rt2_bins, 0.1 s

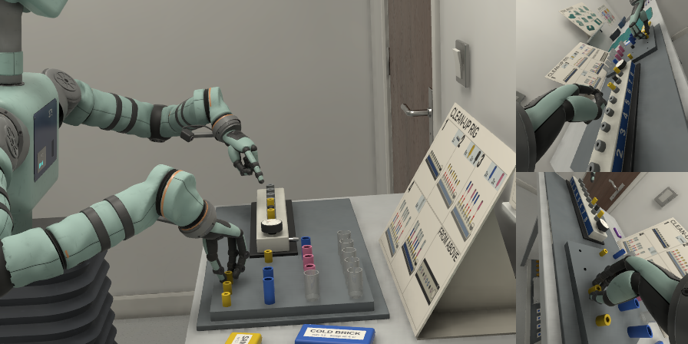R 461 -310 46, 5 5 -100, 77 64 7, 9, tips 12 28 105, 20 49 106, 6 49 106. L 498 77 95, 17 -20 -97, -62 74 -26, 0, tips 28 -65 80, 24 -92 102, 5 -34 53. Base. Camera 549 -1659 576, -2 97 -26, 100 0 -7

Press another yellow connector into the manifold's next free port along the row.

0 128 128 131 128 128 128 255 129 131 126 128 128 128 128 129 127 128 128 128 128 128 128 255 128 128 128 128 128 128 128 128 128 128 128 128
